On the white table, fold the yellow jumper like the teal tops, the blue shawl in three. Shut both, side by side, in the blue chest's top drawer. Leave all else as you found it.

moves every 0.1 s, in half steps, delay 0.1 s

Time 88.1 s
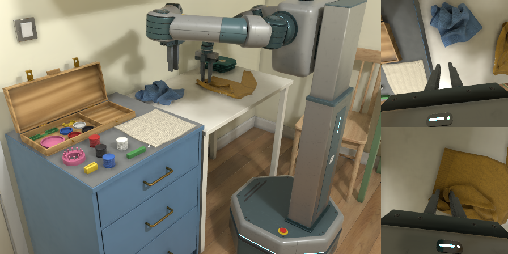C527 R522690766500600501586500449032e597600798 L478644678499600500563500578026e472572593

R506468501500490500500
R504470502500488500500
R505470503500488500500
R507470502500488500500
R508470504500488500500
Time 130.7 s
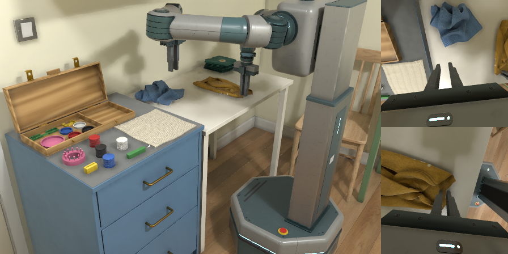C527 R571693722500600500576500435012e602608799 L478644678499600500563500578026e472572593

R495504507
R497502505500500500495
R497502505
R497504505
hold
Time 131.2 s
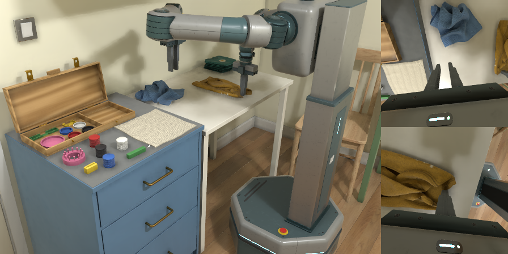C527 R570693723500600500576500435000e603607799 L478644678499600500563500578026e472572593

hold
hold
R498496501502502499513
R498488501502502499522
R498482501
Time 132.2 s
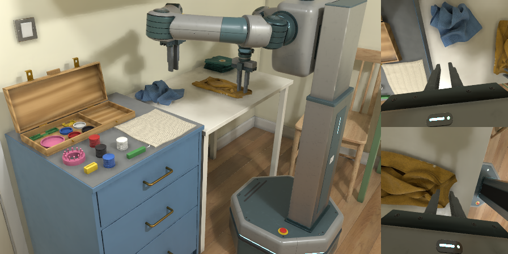C527 R569688724500600500575500434030e602603800 L478643678499600500563500578026e472572593

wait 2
R502500499
R502504499
R501508502
R501510502
R501512502
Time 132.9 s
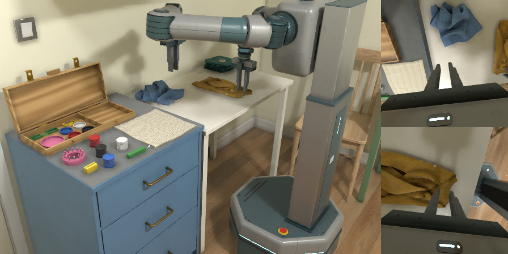C527 R568689724500600500575500434030e602604800 L478644678499600500563500578026e472572593

R501512502
R501512502
R500512503
R500512503
R500512503
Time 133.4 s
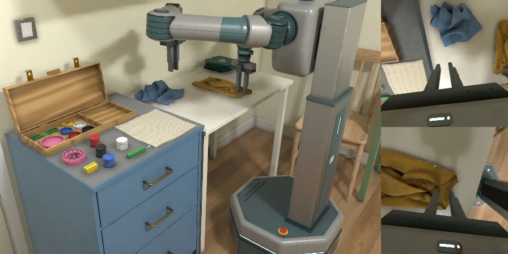C527 R568692725501600500575500434030e603606800 L478644678499600500563500578026e472572593

R501512502
R500512500
R503498500
hold
hold
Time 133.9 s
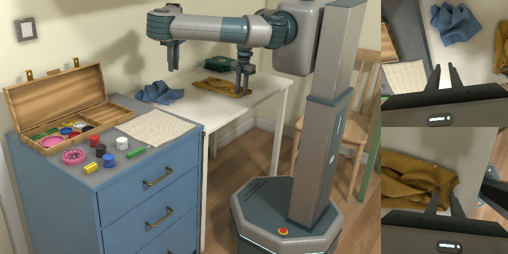C527 R568693725500600501575500434030e603607800 L478643678499600500563500578026e472572593

R502500499
hold
hold
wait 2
R502502499498500501494
hold
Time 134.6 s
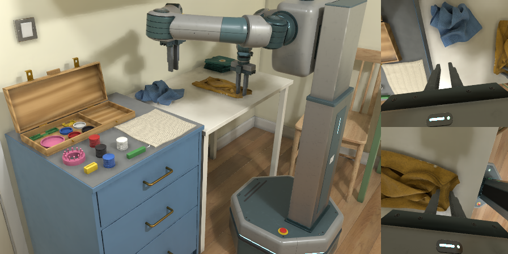C527 R568693725500600500575500434026e603607800 L478644678499600500563500578026e472572593

R501504502500500500490
hold
R501502502500500500496
R500502503
R500504503500500500495
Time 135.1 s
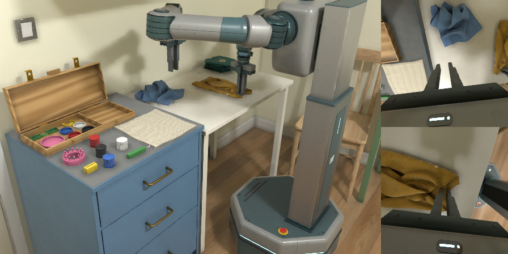C527 R567693725500600500575500434012e603607800 L478644678499600500563500578026e472572593

R500504503
R500504503500500500494
hold
R498502504
hold
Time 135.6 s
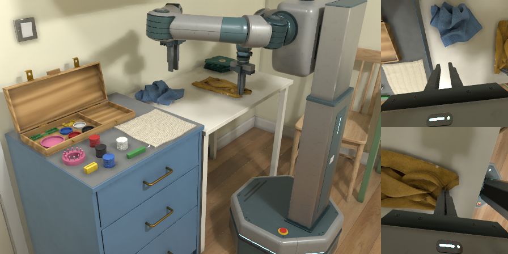C527 R567693726500600500576500434002e603607800 L478644678499600500563500578026e472572593

R500504503
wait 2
R501494502
R500484503
R497470505
R493458508
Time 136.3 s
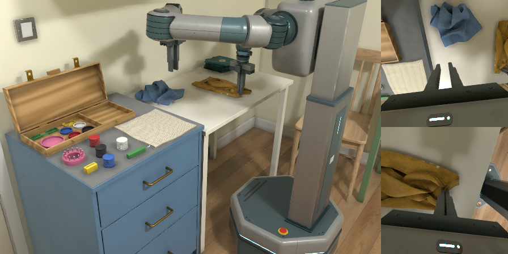C527 R567692726500600500575500434002e603605800 L478644678499600500563500578026e472572593

R490450510499500498500
R487450513
R483452517497500497500
R479454519497500497500
R476458522496500495500
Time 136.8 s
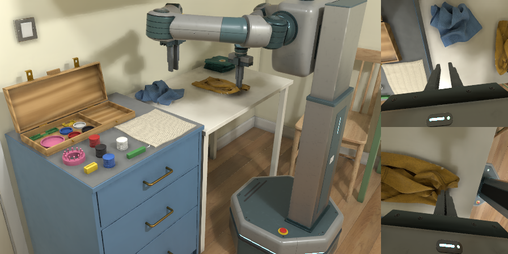C527 R563681729501600499576499435002e604597802 L478644678499600500563500578026e472572593

R476460524
R474464526496500495500e506468508
R473466527496500495500e505470506
R470468527496500495500e500472503
R469470528496502495500e503478503
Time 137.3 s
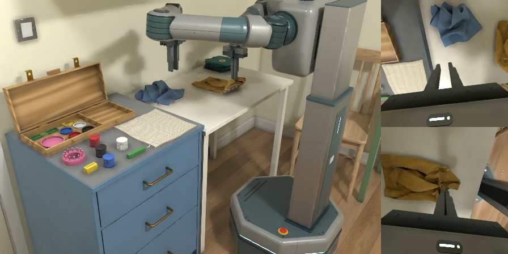C527 R557673735505600496575494435002e605590803 L478644678499600500563500578026e472572593

R467472529496502495500e503484503
R467474532496500495500e501486502
R465480533496500495500e498488501
R464480534496500495500e493486498
R464488534496500495500
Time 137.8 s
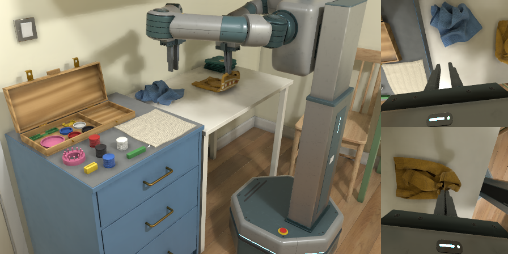C527 R549668742509599493575489435002e604586803 L478644678499600500563501578026e472572593

R465492533496500495500
R465498533496500495500
R464500534495500494500
R461504534495500494500
R462506533495500494500
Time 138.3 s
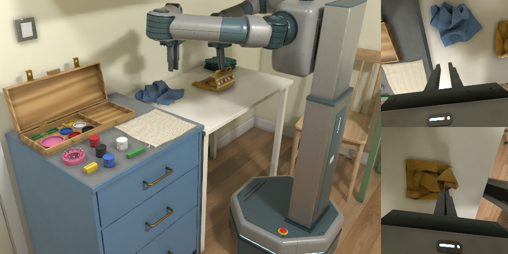C527 R540666749514598489574483435002e601587802 L478643678499600500563500578026e472572593

R462506533495500494500
R465506533495500494500
R465508533493500495500
R467512532496500495500
R468518531496500495500
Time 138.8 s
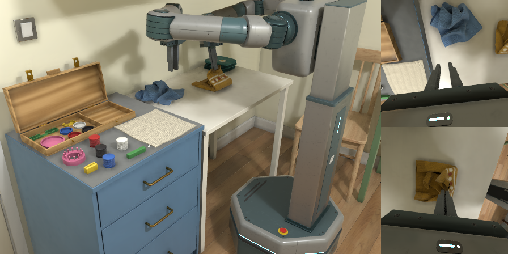C527 R531668757519597484573475436002e596589799 L478644678499600500563501578026e472572593

R468522531496500495500
R469528528495500494500
R471530528495500494500
R478528523496500495500
R484522518497500497500
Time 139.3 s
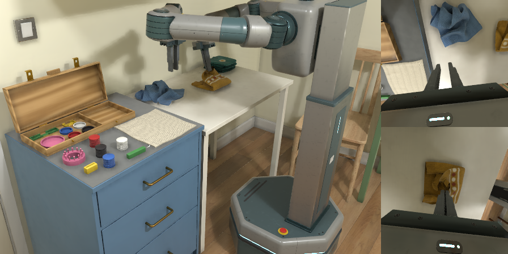C527 R524674763524595480571469437002e590594794 L478644678499600500563501578026e472572593

hold
hold
hold
R503498500
hold
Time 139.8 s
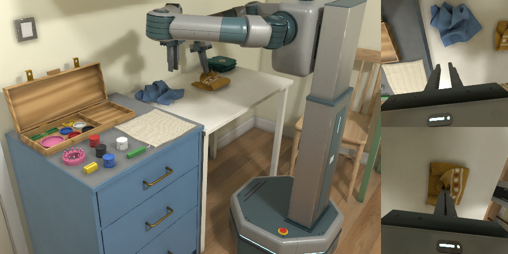C527 R522677765525595480571468438002e588595793 L478644678499600500563500578026e472572593

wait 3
R498502501
R494506505499500498500
R488512507497500497500
R485516507497500497500
R483518508497500497500
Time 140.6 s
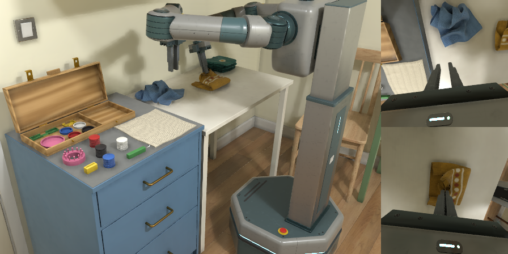C527 R520678766526594479571466438002e585597790 L478644678499600500563500578026e472572593

R485520510
R485520510499500498500
R488522510499500498500
R488522507499500498500
R491524508499500498500
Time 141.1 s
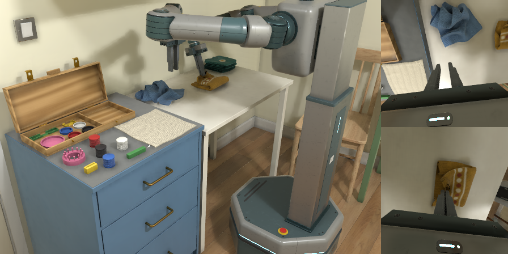C527 R516683768528593477570463439002e580601785 L478644678499600500563500578026e472572593

R494520505
R495516504
R498508501500500500500
hold
hold
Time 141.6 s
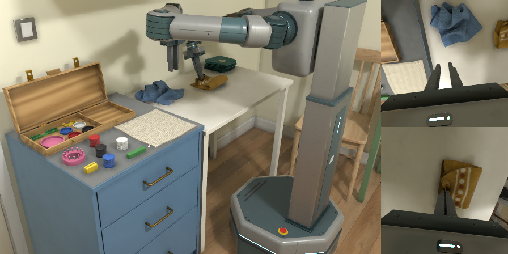C527 R515687769529593476570462439002e578603782 L478644678499600500563500578026e472572593

hold
R503498500500500500510
R503498500500500500514
R501498502501500502500
R498498504504500505500
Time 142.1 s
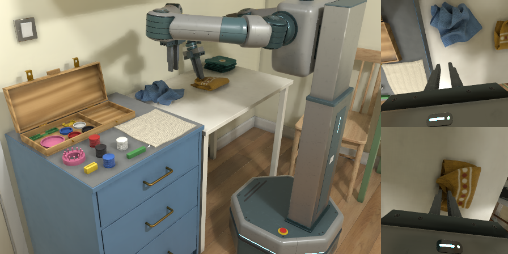C527 R515687769529593476570462439016e578603782 L478644678499600500563500578026e472572593

R489496512506500508500
R479496519509500511500
R473496524510500512500
R472496525510500512500
R475494523510500512500
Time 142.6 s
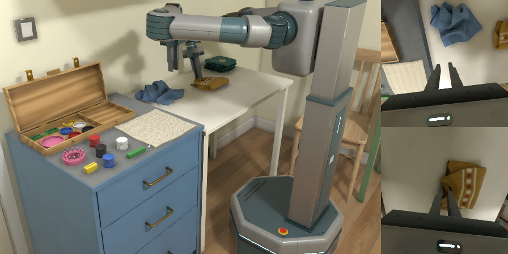C527 R510687772523596482572471437016e578601783 L478644678499600500563500578026e472572593

R479490519508500514503
R489486512507500512500
R497480505508500509500
R503472503506500508500
R504464502506500508500
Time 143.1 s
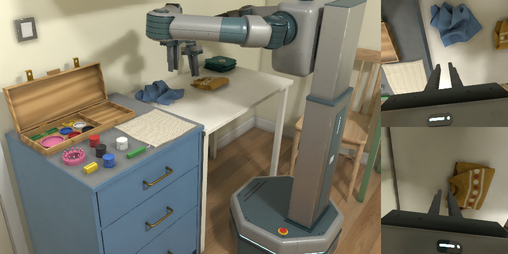C527 R506685776515598488574481436019e580598786 L478644678499600500563500578026e472572593

R505462503506500508500
R507462502505500506503
R508464501505500506500
R508466501505500506500
R511468501505500506500
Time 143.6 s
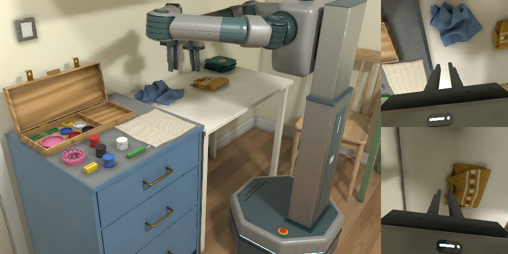C527 R507677776510599493575488435022e585592791 L478644678499600500563500578026e472572593

R514470502502500506503e514476514
R517468502502500506500e518476516
R518470501504500505500
R521470501505500506500
R521470501505500506504
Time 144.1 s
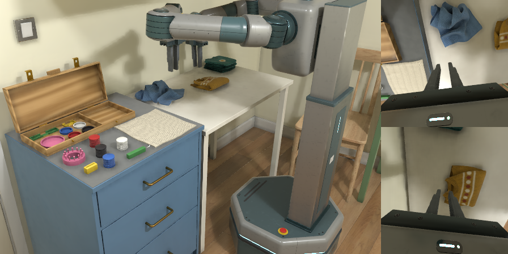C527 R510670776505600496575494435025e590587795 L478644678499600500563500578026e472572593

R524470501505500506500
R527472501504500505500
R524476501503500503500
R518482501503500503500
R512490498
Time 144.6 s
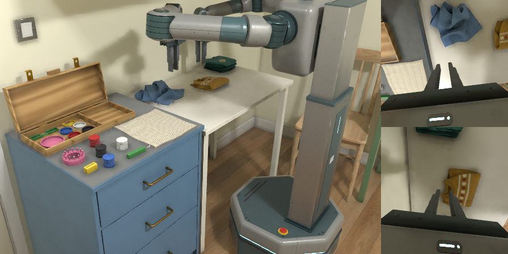C527 R515664777501600500575499434029e596583799 L478644678499600500563500578026e472572593

hold
hold
hold
R499498493500496500500 L500502503500508500500
R493498485500492500500 L497508505500516500500
R485498471500486500500 L495516509500526500500
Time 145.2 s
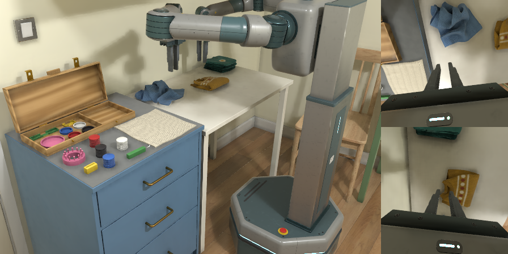C527 R515664776500600500576500435029e596582799 L478644678499600500565500576026e472572594

R478500464500482500500 L492520512500534500503
R475500456500480500500 L490524516500538500500
R475502456498480501500 L490526516500540500500
R474502454498478501500 L490528516500540500500
R474502454500478500500 L491528515501540502500
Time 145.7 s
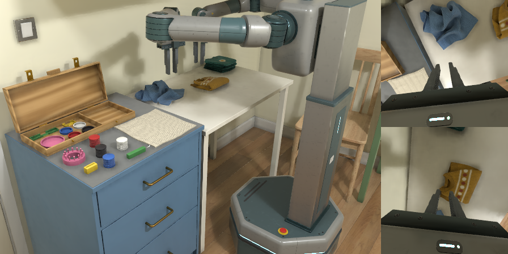C527 R510664768500600500585500447029e589583794 L475650681500600500583500556029e471575597

R472502453500478500500 L491530515501540502500
R471502454500478500500 L491532515500540500500
R469504455498478501500 L491532518500540500500
R469504455500478503500 L493532516500540500500
R469506455500480503500 L494532518500540500500
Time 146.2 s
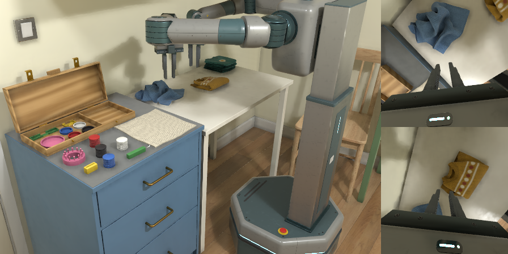C527 R503665757501600500593499462029e580585787 L473657685500600500596500527029e470580601

R468506454498478504500 L493534516501540502500e498512520
R468512454497478505500 L494536515501540502500
R468518454493478508500 L494536515501540502500
R467526452492478509500 L497538518500540500500
R465532454492480509500 L497540518500542500500
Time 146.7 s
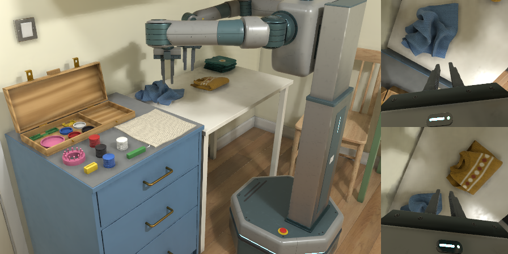C527 R495668747497600497598502479029e574589781 L471665688500600500600500496029e470583605

R464538452492480509500 L495542517500540500500
R464542452492480509500 L495542517501540502500
R469536458493482508500 L498536514501534502500
R478528469495486507500 L500526510501526502500
R488514482497492505500 L501514507500514500500
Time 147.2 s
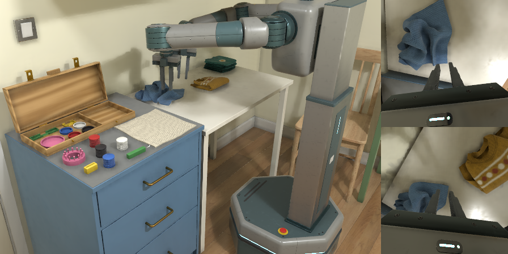C527 R487677737493599490600507493029e570596775 L469675692500600500594500467029e470588609

hold
hold
hold
hold
hold
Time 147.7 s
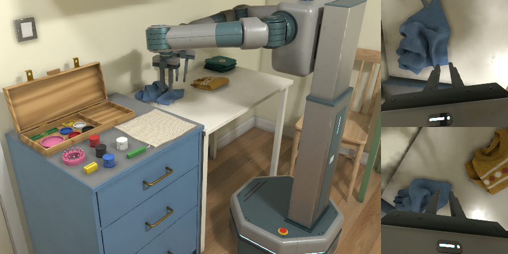C527 R485679735491599489600508496029e569597774 L469676693500600500593500463029e470588610

hold
L504496502
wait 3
R503504500502500499500 L503506500
R502512499505500496500 L500516500
R500522497508500494500 L497528500
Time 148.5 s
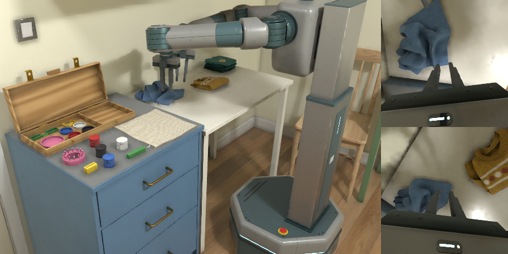C527 R485679735492599489600508496029e569597773 L469677693500600500593500463029e470589610

R499530498512498493500 L494536499501500502500
R499534498512498493500 L494542499e502520512
R499532498512500493500 L494542499e502520512
R499526498509500492500 L494536499e502518512
R500522500508500494500 L497526500
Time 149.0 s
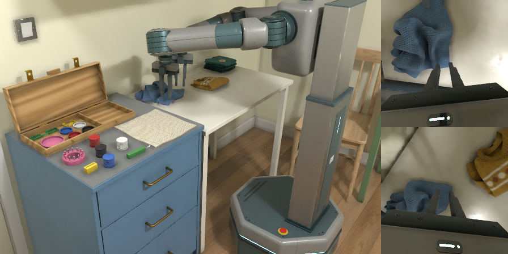C527 R484686735498600497600502497029e563600765 L468686693500600500593500463029e470593611

L499514498
hold
hold
hold
R503498500
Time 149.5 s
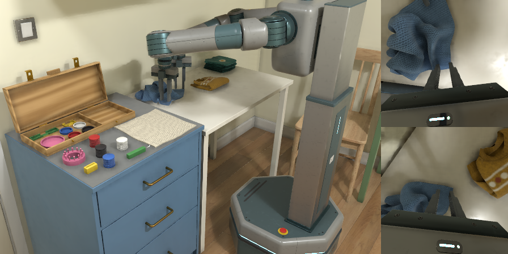C527 R484689735500600500600500497029e562600763 L467689693500600500593500463029e470594612

hold
R503502500 L501502502
R503506500 L501504502
R503510500 L503508500
R503510500 L503510500
R503510500 L503512500
R503510500 L503512500
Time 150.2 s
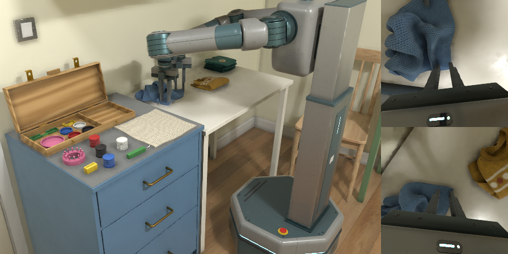C527 R484691735500600500600500497029e562602763 L467691693500600500593500463029e470595612

R503512500 L503510500
R503512500 L503510500498502501500
R503512500 L503510500
R503498500 L503498500500500500500
hold
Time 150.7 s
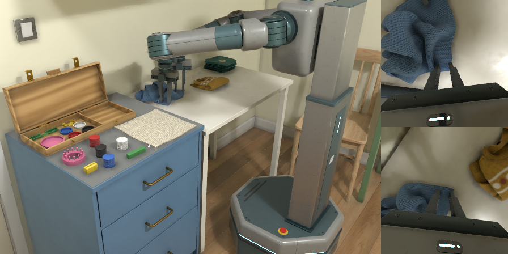C527 R484693735500600500600500497029e562603762 L467693693499600500593501462029e471596613

hold
hold
hold
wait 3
R504502499500500500494 L502502499500500500494
hold
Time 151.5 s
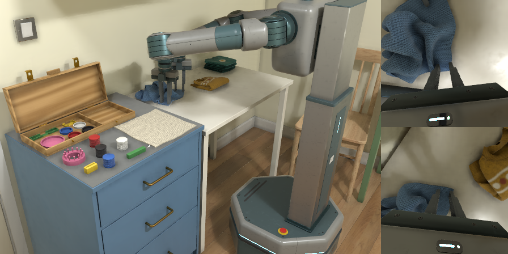C527 R484692735500600500600500497024e562603762 L467693693500600500593500462023e471596612

hold
R503502500 L503502500
R503504500500500500493 L503504500498500501494
hold
R503504500500500500494 L502502499500500500493
hold
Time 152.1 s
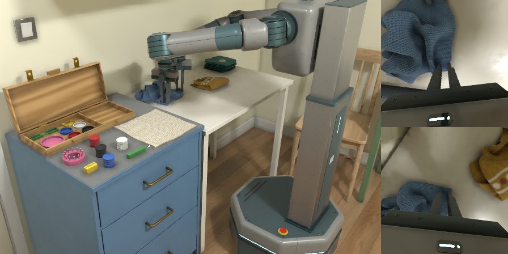C527 R484693735500600500600500497012e562603762 L467693693499600500593501462012e471596613

R503502500500500500496 L502504499500500500495
hold
R503504500 L503504500500500500495
hold
hold
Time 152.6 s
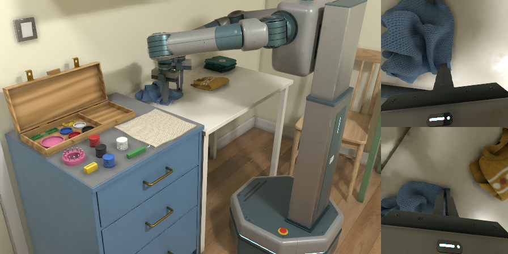C527 R484693735500600500600500497007e562603762 L467693693500600500593501462000e471597612

hold
hold
hold
hold
hold
R504502499
hold
R503504500
hold
hold
hold
hold
hold
hold
hold
hold
hold
hold
hold
hold
hold
hold
hold
hold
hold
R503502500
hold
R503504500
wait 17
R503502500
hold
R503504500
hold
hold
hold
L502498499497500500510
L502492499497500500524
L502486499
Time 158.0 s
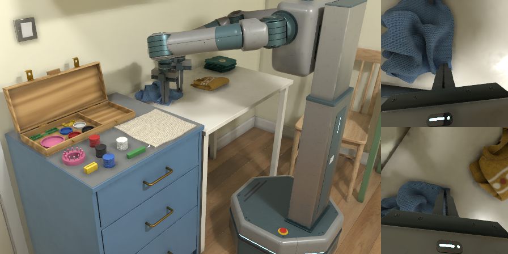C527 R484693735500600500600500497007e562603762 L467692693500600499593500462024e471596613

L501482502500500500518
L500480500
L498480501
hold
hold
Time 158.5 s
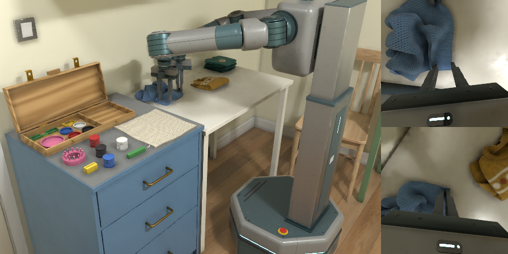C527 R484693735500600500600500497007e562603762 L467689693500600500593500462042e470595612

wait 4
L501500502
L500504503
L498508501
L498512501
L498512501
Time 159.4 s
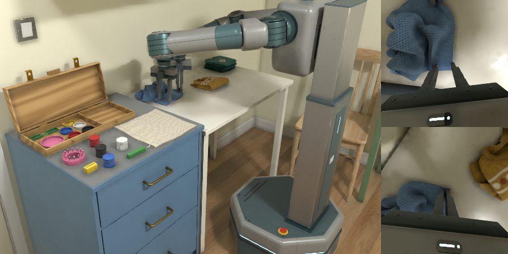C527 R484693735500600500600500497007e562603762 L466690693500600499593500463042e470595613

L498512501
L498512501
L498512501
L498512501
R503498500 L503498500
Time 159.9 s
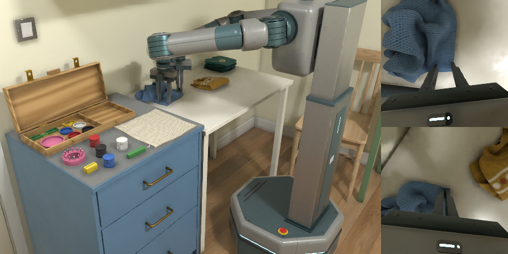C527 R484693735500600500600500497007e562603762 L465693693500600500593500462042e471597613

hold
hold
R503500500500500500495
hold
hold
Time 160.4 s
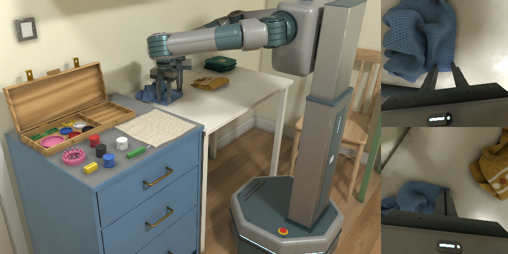C527 R484692735500600500600500497004e562603762 L465692693500600500593500462042e471597613

hold
L503502500
L503504500500500500496
L503504500
L503504500
L503506500
L503506500500500500497
hold
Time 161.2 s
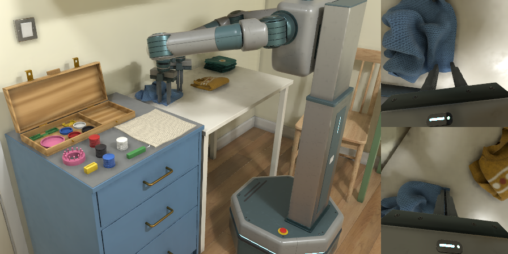C527 R484692735500600500600500497004e562603762 L465693693500600500593500463035e471597613

L503506500500500500496
hold
L503506497500500500497
hold
L503506497499500498496
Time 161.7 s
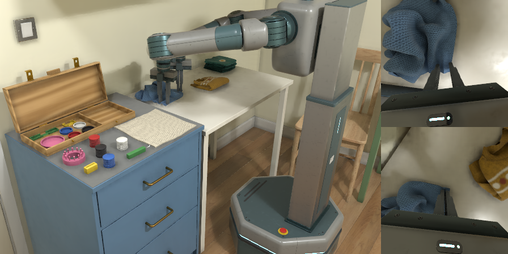C527 R484692735500600500600500497004e562603762 L465693693499600500593501463029e471597613

hold
L503506500499500498496
hold
L504506499500500500497
hold
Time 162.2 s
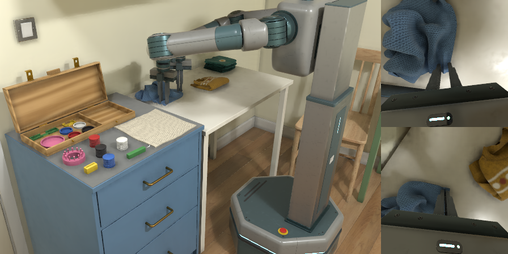C527 R484692735500600500600500497004e562603762 L465693693500600500593500463020e471597613

L503506497500500500496
hold
L503506497499500498496
hold
L503506497500500500494
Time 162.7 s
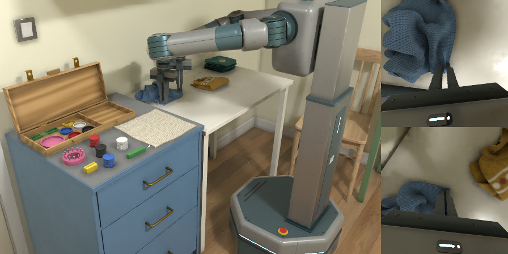C527 R484692735500600500600500497004e562603762 L465693693500600500593500463013e471597613

L503506497500500500494
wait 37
L503508497
hold
L503506497
hold
hold
hold
hold
hold
hold
hold
hold
hold
hold
hold
hold
R503486500500504500500 L502494499497502500500
R506472501500508500500 L500478500497504500500
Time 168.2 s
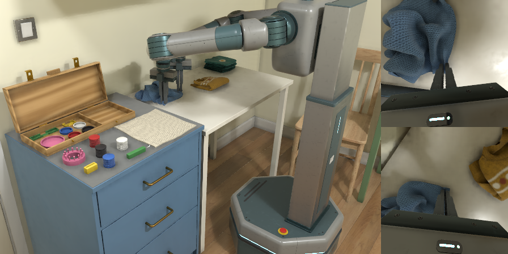C527 R484692735500600500600500497004e562603762 L465693693500600501593500463006e471597613

R507452499501514502500 L496456501498508501500
R510436500500518503500 L494434502500510503500
R512424498502522506500 L494424502502512506500
R513422500502524506500 L494420505503514507500
R514424502503526507500 L491424505503516507500
